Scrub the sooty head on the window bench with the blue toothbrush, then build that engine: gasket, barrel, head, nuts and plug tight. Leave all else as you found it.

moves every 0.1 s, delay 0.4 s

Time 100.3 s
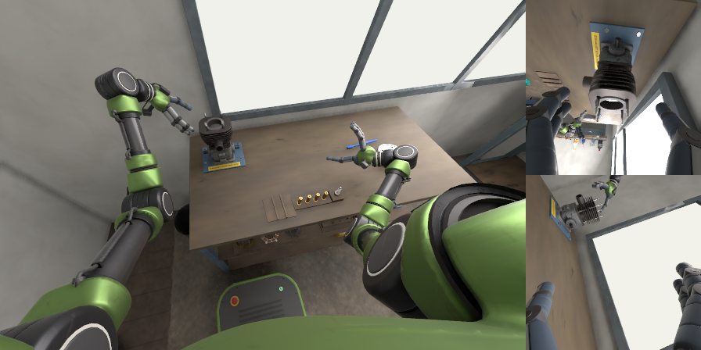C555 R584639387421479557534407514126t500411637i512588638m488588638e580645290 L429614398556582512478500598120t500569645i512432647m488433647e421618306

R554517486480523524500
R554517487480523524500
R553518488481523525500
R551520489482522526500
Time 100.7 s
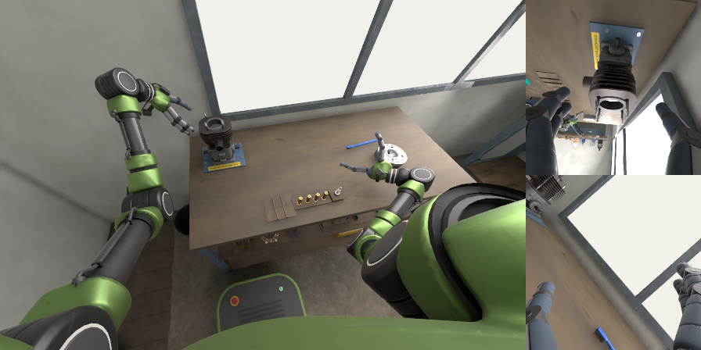C555 R605644382447478582563425521126t500411637i512588638m488588638e581647282 L429614399556582512478500598120t500569645i512432647m488433647e421618306

R549521489482522527500
R548522490483521527500
R546524492483520528500
R540523494485518526500
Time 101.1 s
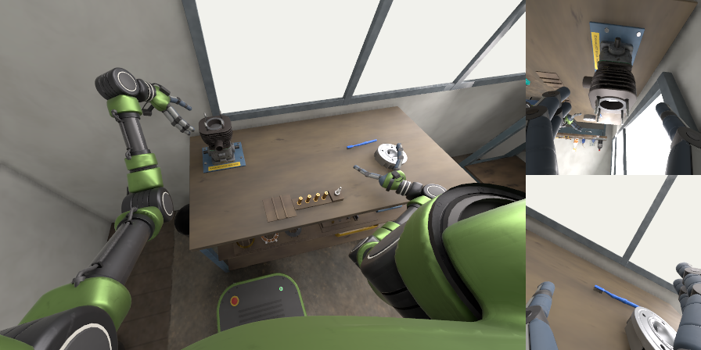C555 R625651378477489597587452515126t500411637i512588638m488588638e581648278 L429614399556582512478500598120t500569645i512432647m488433647e421618306

R533520495488516523500
R522514496492512516500
R512507497
R504502498498502503500
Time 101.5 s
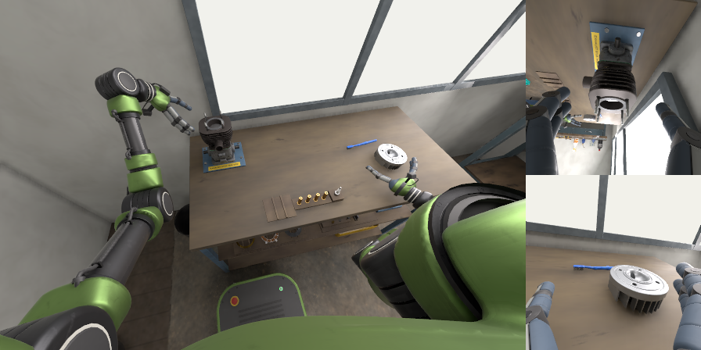C555 R644661375505509599599490496126t500411637i512588638m488588638e584648276 L429614399556582512478500598120t500569645i512432647m488433647e421618306

hold
hold
hold
hold
